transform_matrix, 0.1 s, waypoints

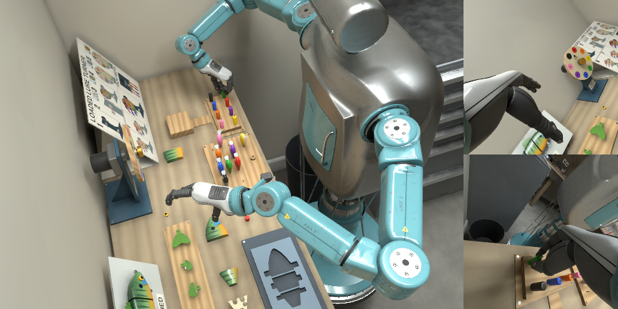R 312 -395 50, 0 0 -100, -79 61 0, 2, tips 15 35 124, 16 60 125, 6 44 73. L 535 186 264, 45 -25 -86, -74 43 -51, 96, tips 15 12 123, 21 -106 124, 4 -106 125. Base. Camera 550 783 1182, -13 -61 -78, -95 29 -8
right matrix: -0.612 -0.791 0.002 0.312 -0.791 0.612 0.003 -0.395 -0.004 0.000 -1.000 0.050; gripper: 0.002; thumb: 0.015 0.035 0.124; index: 0.016 0.060 0.125; middle: 0.006 0.044 0.073
left matrix: -0.500 -0.739 0.451 0.535 -0.866 0.435 -0.247 0.186 -0.013 -0.514 -0.857 0.264; gripper: 0.096; thumb: 0.015 0.012 0.123; index: 0.021 -0.106 0.124; middle: 0.004 -0.106 0.125
base: 0.000 0.000 0.000

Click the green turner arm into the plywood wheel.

right matrix: -0.612 -0.791 0.002 0.312 -0.791 0.612 0.003 -0.395 -0.004 0.000 -1.000 0.058; gripper: 0.000; thumb: 0.016 0.049 0.119; index: 0.018 0.047 0.120; middle: 0.006 0.044 0.070
left matrix: -0.501 -0.740 0.448 0.535 -0.865 0.437 -0.246 0.186 -0.014 -0.511 -0.860 0.264
